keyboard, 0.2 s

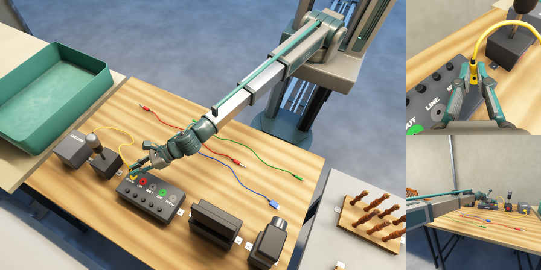R -255 858 436, -87 42 -24, -27 0 96, 11. Base. Camera 954, -1 83 56, 100 1 0

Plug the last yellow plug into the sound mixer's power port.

> f12 x11
